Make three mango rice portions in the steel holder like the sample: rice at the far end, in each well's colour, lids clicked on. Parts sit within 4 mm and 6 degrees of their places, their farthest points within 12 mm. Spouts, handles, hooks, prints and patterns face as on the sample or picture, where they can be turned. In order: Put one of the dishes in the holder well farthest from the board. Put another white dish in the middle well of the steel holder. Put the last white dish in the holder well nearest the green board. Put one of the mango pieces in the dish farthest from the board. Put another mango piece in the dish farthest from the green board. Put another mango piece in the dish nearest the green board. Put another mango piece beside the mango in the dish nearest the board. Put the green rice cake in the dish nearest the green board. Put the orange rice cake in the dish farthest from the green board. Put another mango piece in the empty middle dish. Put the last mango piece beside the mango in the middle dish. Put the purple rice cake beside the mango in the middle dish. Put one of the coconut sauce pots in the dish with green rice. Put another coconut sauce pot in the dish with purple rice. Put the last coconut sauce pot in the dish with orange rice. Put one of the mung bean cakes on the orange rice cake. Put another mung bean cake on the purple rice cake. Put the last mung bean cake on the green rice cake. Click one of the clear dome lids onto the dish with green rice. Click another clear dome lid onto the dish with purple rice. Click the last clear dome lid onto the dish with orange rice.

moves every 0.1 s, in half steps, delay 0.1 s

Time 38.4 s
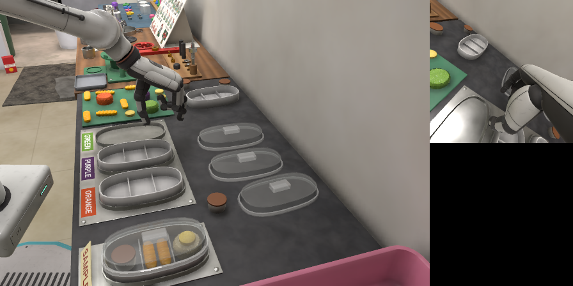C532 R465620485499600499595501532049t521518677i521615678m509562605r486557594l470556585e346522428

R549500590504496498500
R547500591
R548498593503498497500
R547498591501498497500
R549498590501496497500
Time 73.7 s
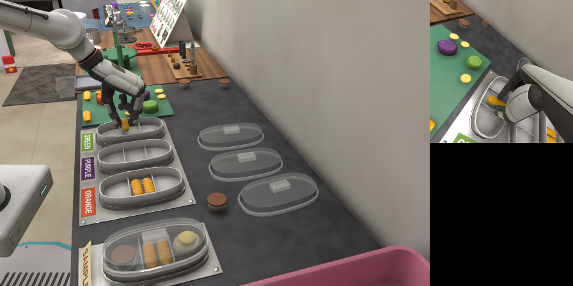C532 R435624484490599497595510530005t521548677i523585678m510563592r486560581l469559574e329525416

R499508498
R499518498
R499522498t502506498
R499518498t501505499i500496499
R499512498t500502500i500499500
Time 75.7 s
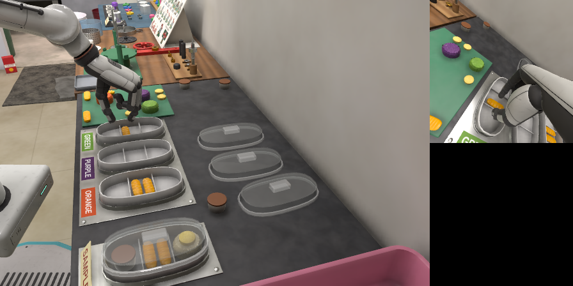C532 R431621486491600497595509530017t521539676i522594678m509561603r486558592l470555584e327525414

R421492550502498495500
R419498554502496495500
R418502552503496497500
R418506552504496498500
R421514549502498499500
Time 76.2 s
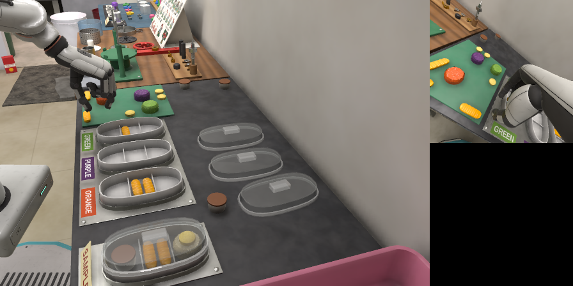C532 R410619500498600499595502533019t521538677i522595678m509561605r486557593l470555584e328529400

R440518538502498499500
R461520525
R479516511501498502500
R493506503
hold
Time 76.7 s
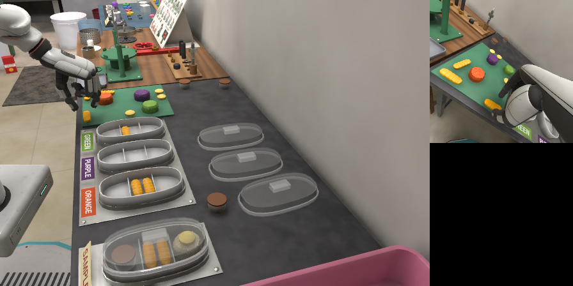C532 R398623508501600500594499534019t521538677i522595678m509561605r486557593l470555584e336528399

hold
R501510497
R501524497
R502532499500498500500
R500532500t500504500i499498500
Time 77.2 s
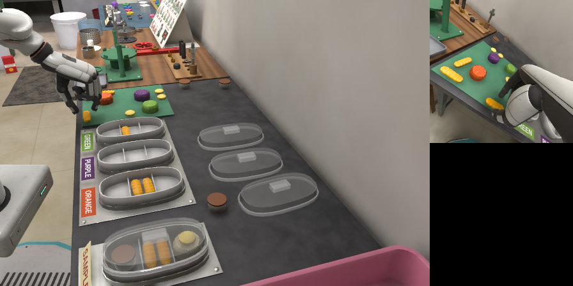C532 R398627508500600500594500534019t521538677i522595678m509561605r486557593l470555584e336528399

R499522498t500510499i500493500
R499510498t500513499i500489500
Rt500510500i501488500
Rt500501500i500498500
Rt501503498i501496498m500500497r500501497l501501497
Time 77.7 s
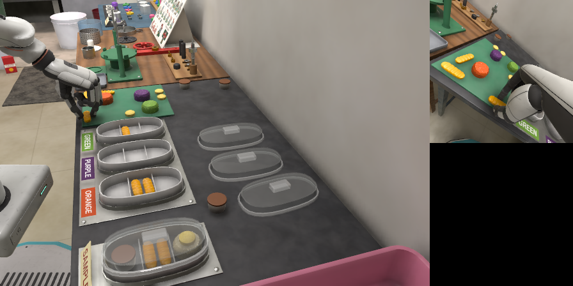C532 R398631508500600500594500535005t521548677i522587679m509561605r486557593l470555584e337527401

Rt501504498m500500495r500500496l501501496
Rt501508498i501493498r500500496
Rm500500495r500500496l501501496
Rm500500496r500500496
Rm500500496r500501496l500501497
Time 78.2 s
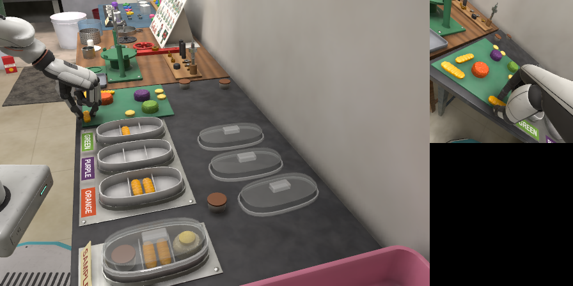C532 R398631508500600500594500535004t521548676i522586678m509562599r486557588l470557579e337527402

R502494499m500500496r500501496l500501497
R502472499m500500496r500501496l500501497
R505450496
R530446483499502503500m500501497r499502498l500501498
R558458469498502505500
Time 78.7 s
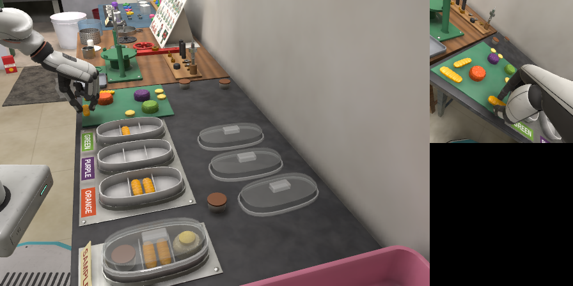C532 R399624508500600500594500535004t521549676i522586678m509562593r486558583l470558575e336528399

R581476460498502505500
R589490454498504505500
R595498451498504505500
R598500450499504503500
R596504449499504503500
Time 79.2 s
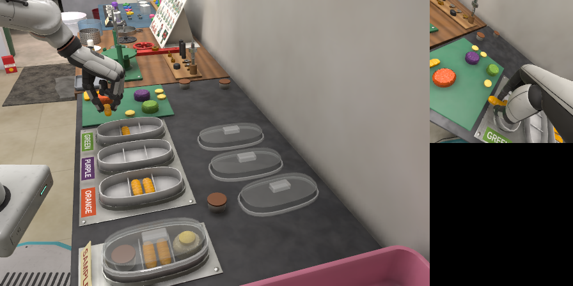C532 R422619496493600498594507532004t521549676i522586678m509563592r486560582l469559574e328527407

R592506450497504503500
R574512460
R549518473497502499500
R524512485
hold
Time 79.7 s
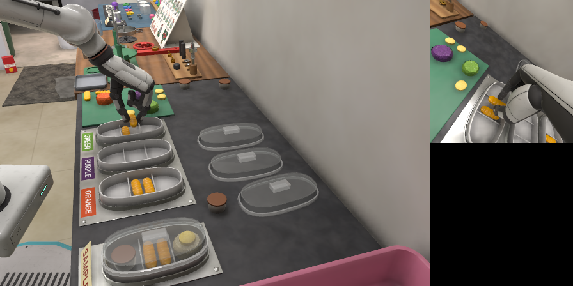C532 R441623486489599497595511530004t521549676i522586678m509563592r486560582l469559574e334523421

R499500498
hold
R499502498
R497508499
R498516501
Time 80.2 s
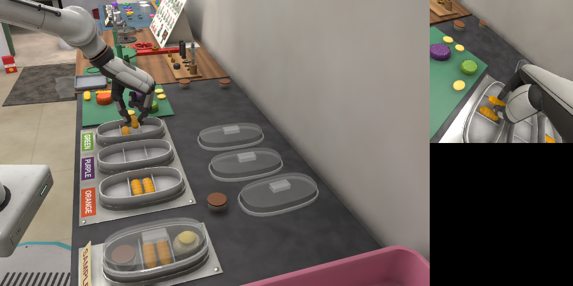C532 R441623486490599497595510530004t521549676i522586678m509563592r486560582l469559574e334524420

R498520501
R499520498t500505499i500496499
R499514498t500502500i500499500
R500508500t500499500i500501500
Rt500499500i500501500
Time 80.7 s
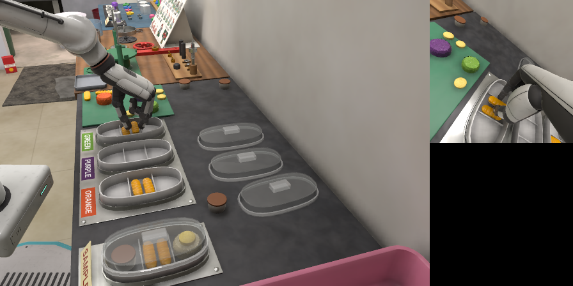C532 R441628486490599497595511530006t521548677i522587678m509563592r486560582l469559574e336523421

R499500498t500498500i500502500
Rt500498500i499502500
Rt500494500i499505500m500498504r500498503l500499502
Rt500494500m500497506r501496505l501496505
Rm500497507r500498509
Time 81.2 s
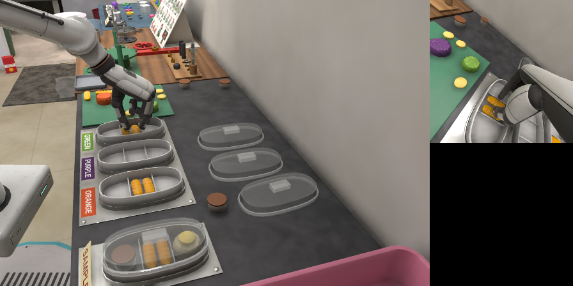C532 R441628486490599497595510530011t521543677i522590678m510562594r486558583l469558575e336523421

Rm499501508l500499503
Ri500501500r500501505l501500502
R499494498m499502505r500500503l501500502
R499478498m500500503r500500503l501500502
R500460504t501497500i500502500m500500503l500500503
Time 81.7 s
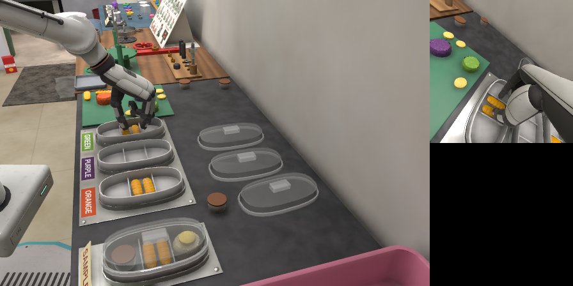C532 R441627486490599497595511530016t521540677i522594678m509562603r486557592l470555581e336523421

R504458531501500497500t501492500i500507500
R507468562502500495500t500487500i499512500l500500503
R508484586501500493500t500484500i500516500
R511494599502500490500t500488500i500512500
R512502606504500490500
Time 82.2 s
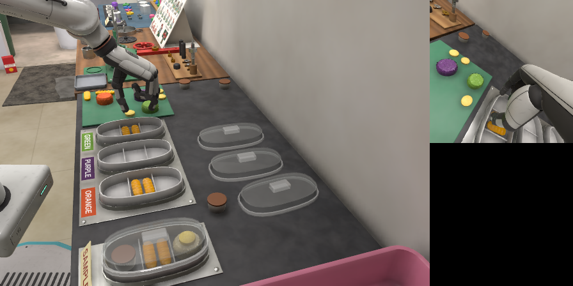C532 R443619501495600498595506530038t521525677i522608678m509562606r486557594l469555584e339523422

R510508602505500491500
R508516581505500491500
R505520554506500493500
R502514525505500496500
hold
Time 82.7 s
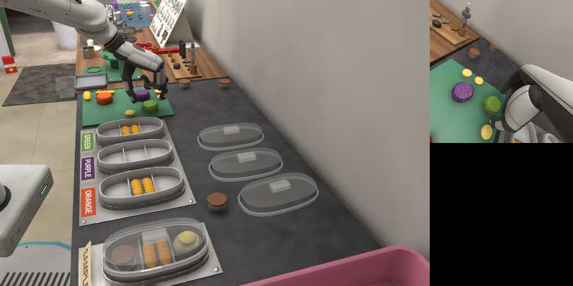C532 R446623524502600500596498529044t521521677i522612678m509562606r486557594l469555584e352523434

hold
hold
hold
hold
R500510500
R498522501
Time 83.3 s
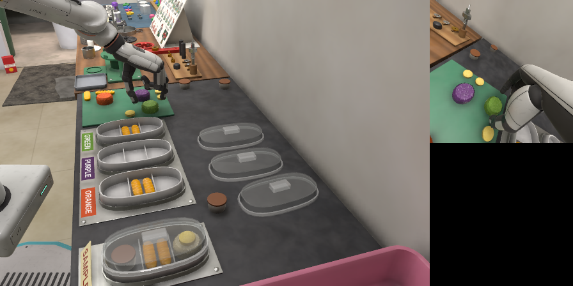C532 R446624523502600501596498529044t521521677i522612678m509562606r486557594l469555584e352523434

R498528501
R499524498t500505500i500497500
R499514498t500511500i500491500
R499508498t500514500i500488500
Rt500511500i500487500
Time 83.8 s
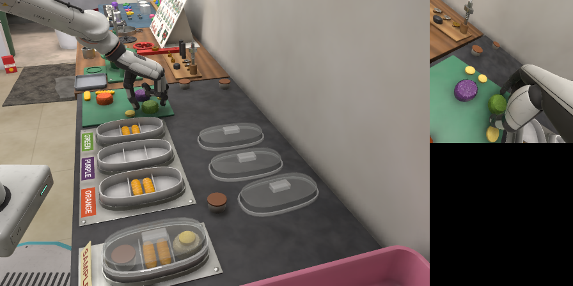C532 R446630524502600501596498529038t521526677i522609678m509562606r486557594l469555584e353523436

Rt500501499i500498499m500500499r500500499l501500500
Rt500503499i500495499m500500496r500500496l501501496
Rm500499495
Rt500507499i500493499m500500495r500500496
Rm500500495r500500496l501501497
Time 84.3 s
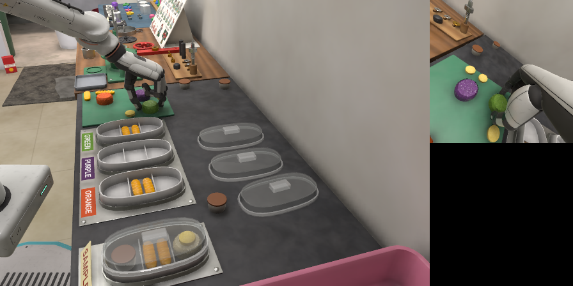C532 R446630524502600501596498529030t521531676i521603678m509561602r486557591l470556581e353523436

Rm500500495r500500496l500501497
Ri501494499m500500496r500501496l500501497
R499494498m500500496r500501496l500501497
R499470498m500501496r500501496l500501497
R500446494
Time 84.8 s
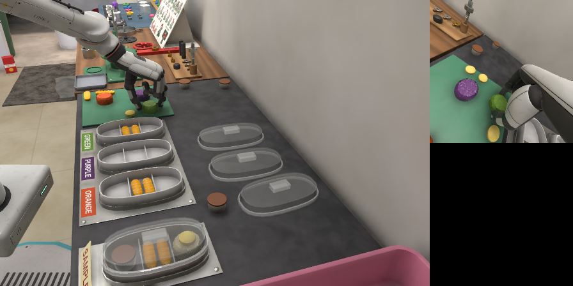C532 R446629524502600501596498529028t521532676i522601678m509561594r486558585l470558576e353523436

R504442468500500496500m500502498r499502498l500500498
R507452440503500492500
R511470417503500492500
R513486403502500490500
R513498397502500488500
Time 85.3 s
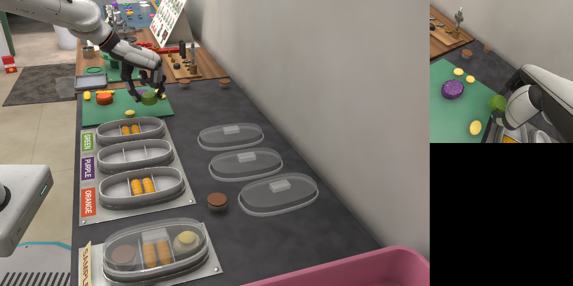C532 R448618513507600502595493529028t521533676i522601678m509564592r486560582l469558574e344522426

R511506402502500490500
R510512420501500493500
R508514447500500494500
R504510472
R501502491499500498500
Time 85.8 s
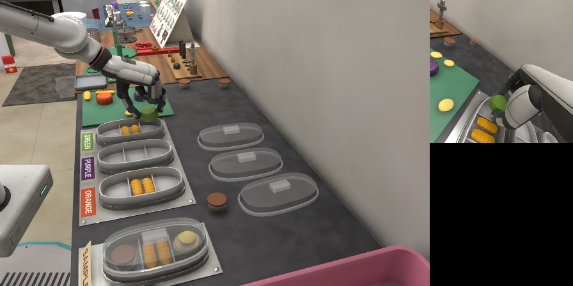C532 R451620489515599505594484530027t521533676i522600678m509564592r485560582l469558574e331524418

hold
hold
R500508500
R501518502
R500522500
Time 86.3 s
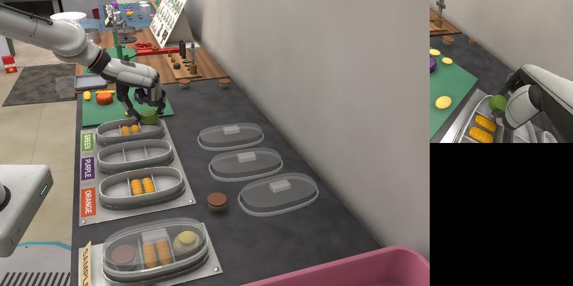C532 R451621489516599505594483530027t521533676i522600678m509564592r485560582l469558574e331524418

R500520500
R499514498t500501500i500499500
R499508498t500499500i500501500
Rt500498500i500502500
Rt500498500i500502500
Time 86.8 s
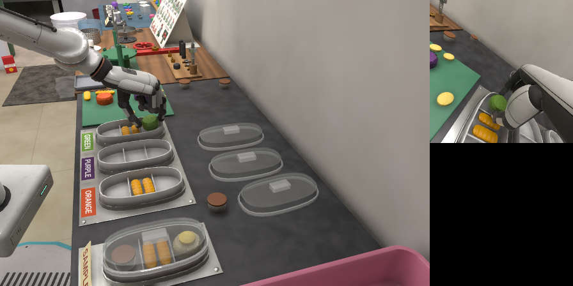C532 R451626489516599505594484530029t521532676i522601678m509564592r485560582l469558574e334524420

Rt500496500i500504500m500499502r500499502l500499502
Rt500493500i500506500m500499507r500500504
Rm500499510r500499505l501498508
Rm500500509r500500505
Ri500501500m500500506r500500505l501500504
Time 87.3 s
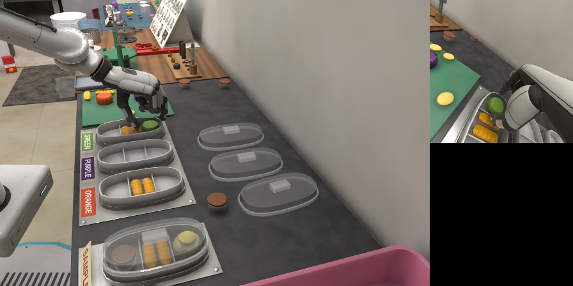C532 R451626489516599505594483530037t521526676i522607678m509562598r486559586l469557577e333524420

Rm500500504r500500503l500500503
R499496498r500500503
R499482498
R496468502t500497500i500503500r500499502l501499501
R482466519499500503500t500496500i500504500
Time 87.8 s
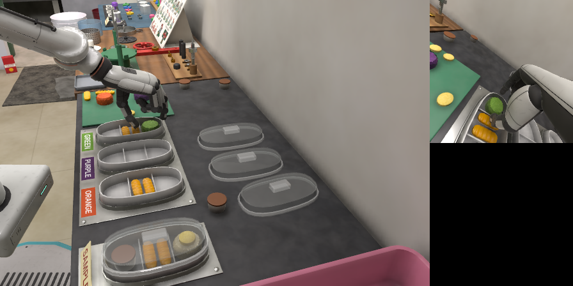C532 R451624489516599505594483530039t521525676i522608678m509562605r486559591l469556584e333524419

R464470537r500499502l501500501
R447482555498500505500
R436492568499500507500
R430498575499500507500
R429500573499500507500
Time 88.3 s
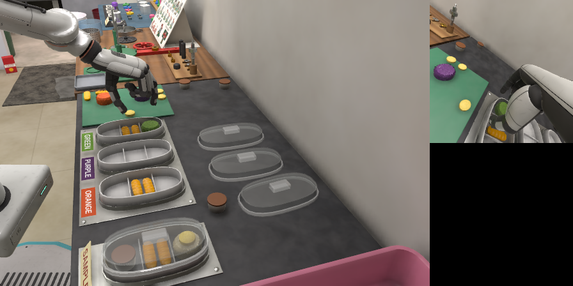C532 R440618501513599504595486529045t521521676i522612678m509562605r486558594l470556585e333524415

R431502573499500509500
R430502575499500509500
R429502573499498509500
R429504573499498509500
R431508573499500509500
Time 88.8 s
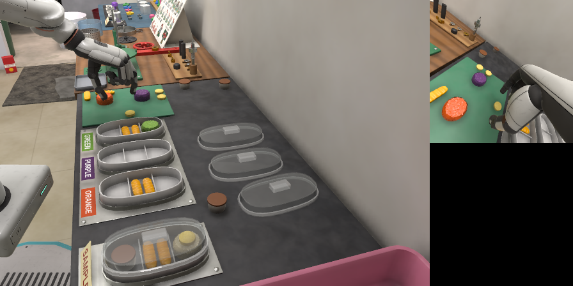C532 R421618522508600502595492529045t521521676i522612678m509562605r486558594l470556585e341523418

R434514569499500507500
R449522554499498507500
R466526534
R485516515
R495504504502500504500
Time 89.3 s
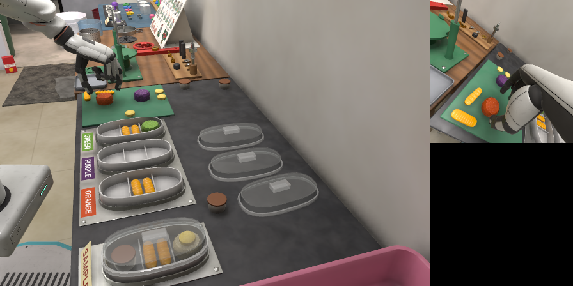C532 R405623538504600500596497529045t521521676i522612678m509562605r486558594l470556585e347522430

hold
hold
R499510498
R498522496
R498528496
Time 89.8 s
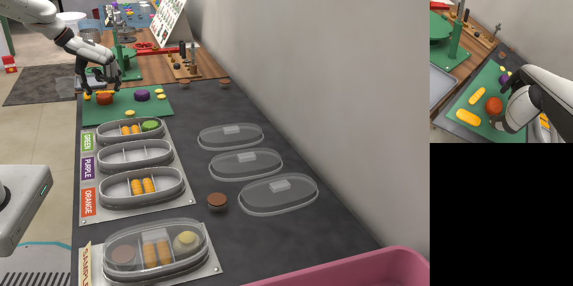C532 R405624538502600501596498529045t521521676i522612678m509562605r486558594l470556585e347522430

R499526498t500505500i500498500
R499518498t500510500i500492500
R499508498t500513500i500488500
Rt500511500i500489500
Rt500498500i500501500
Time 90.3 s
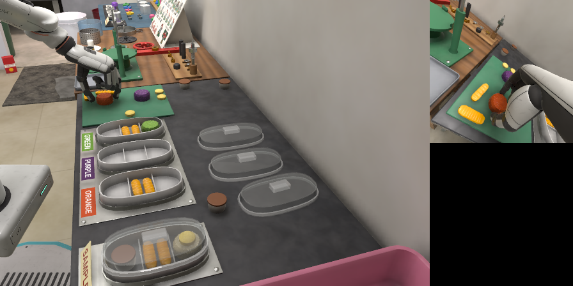C532 R404630538502600500596498529033t521530676i522605678m509562605r486558594l470556585e348522432

Rt500501499i500498499m500500498r500500498l500500498
Rt501502499i501496499m500499495r500500496l501500496
Rt500506499i500494499r500500496
Rm500500495r500500496l501501496
Rt500505500m500500495r500500496l501501496
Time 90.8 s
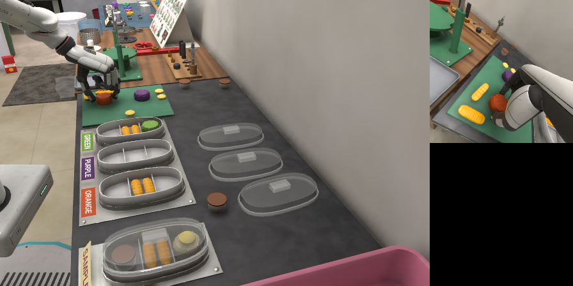C532 R404630538502600501596498529030t521531676i522603678m509561600r486557590l470556581e348522432

Rr500501496
R502494499i501495500m500500496r500501496l500501497
R502472499i501494500m500500496r500501496l500501497
R502448495t501505499m500501497l500501497
R514440470501500497500t500506499i500494499m500501497r499501497l500501498
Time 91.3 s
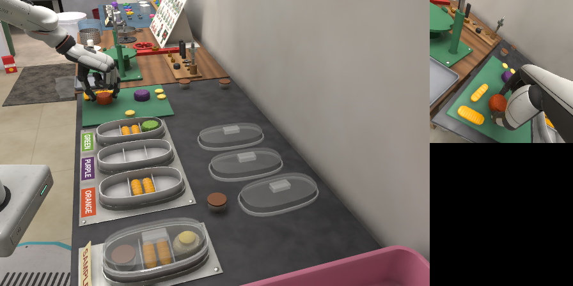C532 R404628538502600501596498529029t521532676i522602678m509562594r486558584l470557576e347522431

R531452444
R545470422501500497500
R551488411
R553498408500500496500
R553498408
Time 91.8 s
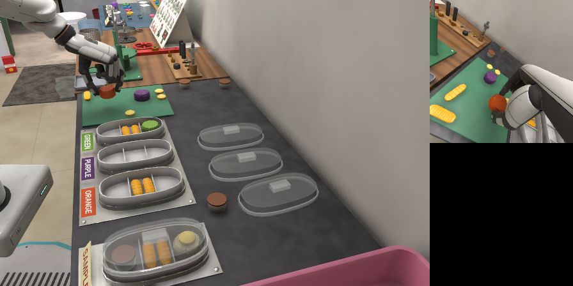C532 R414618523504600502595496529028t521533676i521601678m509563591r485559582l469558574e341523416

R552498407500500496500
R553498404
R554498406498502494500
R554498406500502494500
R556500407
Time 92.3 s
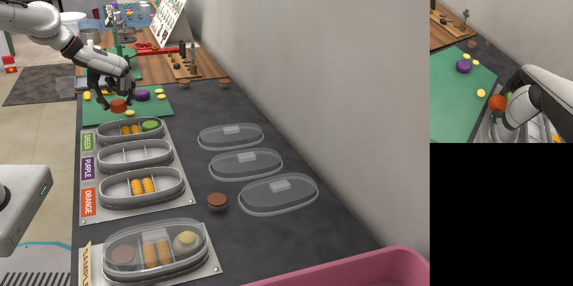C532 R428617497507600503595493530027t521533676i521600678m509563591r485559582l469558574e327527407

R559500408498502496500
R565498412498502494500
R567498411500500494500
R561500407
R550498403498502494500
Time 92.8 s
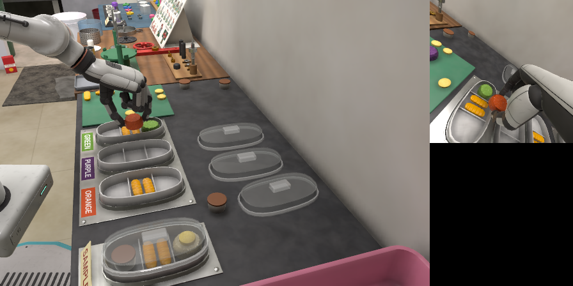C532 R445617473509599504595490530027t521533676i521600678m509563591r485559582l469558574e318528416

R544498403498502494500
R542500404500500496500
R546500403500500496500
R550502403
R554502406498502494500
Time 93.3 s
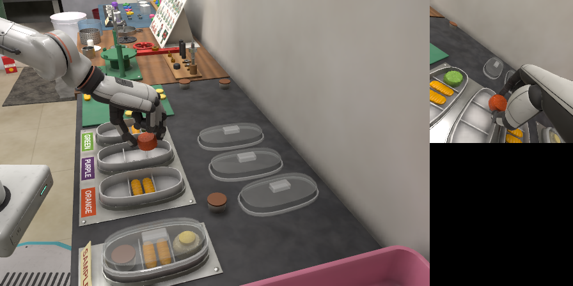C532 R459617444513599505595486529027t521533676i521600678m509563591r485559582l469558574e325525429

R553506408
R542512426498500496500
R530516448
R514512472
R503504492
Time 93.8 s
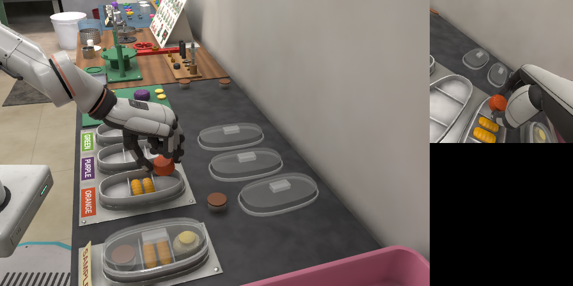C532 R470620426515599506594484529027t521533676i521600678m509563591r485559582l469558574e338523430

hold
hold
hold
hold
hold
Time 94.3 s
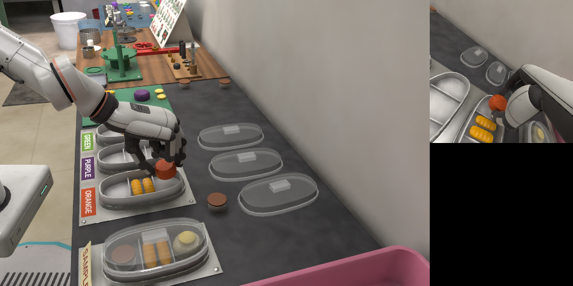C532 R471620425515599505594484529027t521533676i521600678m509563591r485559582l469558574e338523430

R499500503
hold
R498498501t500506499i501495499r500501499
hold
hold
R502508499
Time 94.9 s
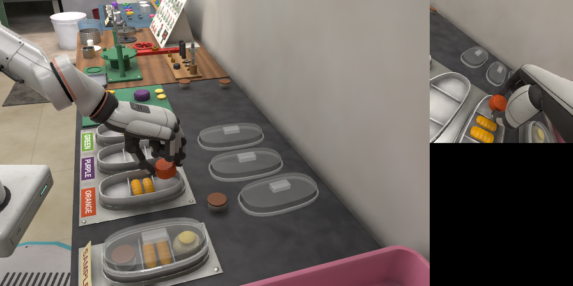C532 R471620425515599505594484529026t521534676i522599677m509563591r486560581l469558574e338523430

R502518499
R500522500
R500520500t500504500i500497500
R499514498t500501500i500499500
R499508498t500499500i500501500
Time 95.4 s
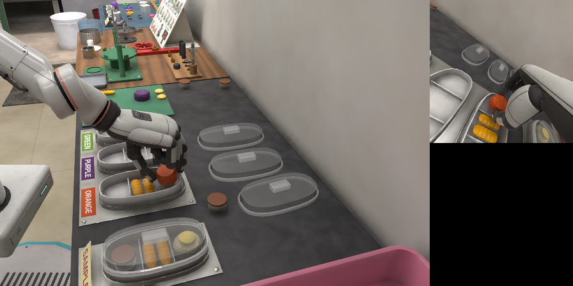C532 R471625425515599505594484529026t521534676i521600678m509563591r486560581l469558574e340523430

Rt500498500i500501500
Rt500498500i500502500
Rt500496500i500503500m500500502r500500501l500500501
Rt500493500i500506500m500499507r500498506l501497504
Ri500506500m500499510r500499505l501497505
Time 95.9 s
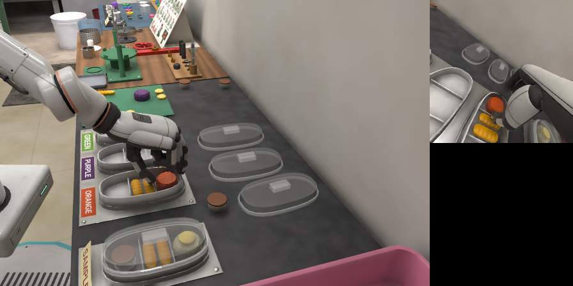C532 R471626425515599505594484529031t521530676i521603678m509563592r486559582l469558575e341523429

Rt501495500m500500509l500499503
Rm500500507r500500503l500500502
Rl501500502
R500496500r500500503l501500502
R500482500m500500501r500500503l501500502
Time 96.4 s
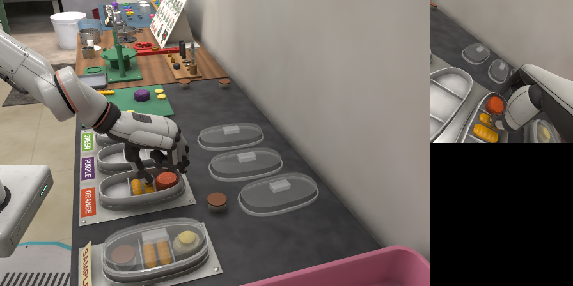C532 R471626425515599505594484529039t522524676i521608678m509562605r486558589l469556580e341523429

R495468504t500504500i500498500r500499505l501500504
R485464526498492501500t500509500i500492500
R472470551498482501500t500513500i500489500
R458482576498476501500i500489500l500500501
R449492591497472503500t500502500i500498500m500500499r500500499l500500499
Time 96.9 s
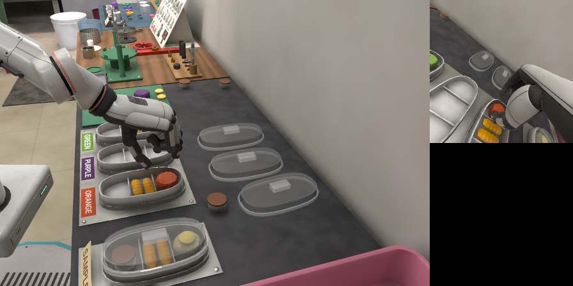C532 R467619433515599505591484537025t522534676i522600678m509562605r486557594l470556584e335523430

R447498596497470503500t500499500i500499500m500500501r500501500l500499500
R447500596499470503500i500499500m500500501r500501500
R447500596499470503500t500504499i500495499m500500499r500500499l500500499
R445500597500470504500t500501500i500499500m499500500r500499500l501500500
R447498596500470504500t500501500i500499500
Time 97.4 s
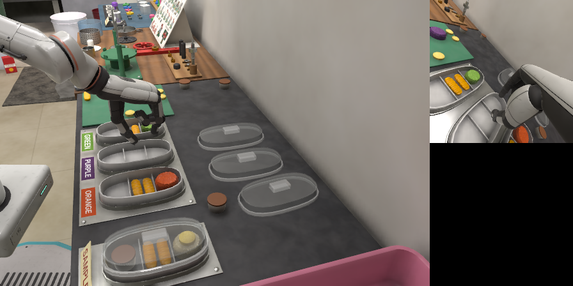C532 R452618459512599504578488562020t522537676i522595677m509561605r486557593l469555584e325525428

R447498596500470504500t500503500i500497500m500500498r500500498l501501498
R447500596500470504500t500499500i500501500m500501500r500500501l500500501
R447500596501472502500t500503500i500497500m500500499r500501499l500501500
R446500599502472504500t499500500i499501500m500500502r500500502l500500502
R446498599500470504500t500502500i500497500m500500501r500500499l501500500
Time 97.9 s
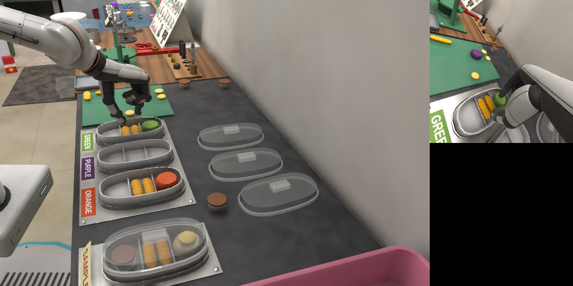C532 R438618486508600504559492581018t522538676i522595678m509562604r486557593l470556584e324526421

R446498599500470504500t499499500i499501500r500500501l500500501
R447500596502470504500t500499500
R447500596502470504500
R447500596500472504500
R447498596500472504500
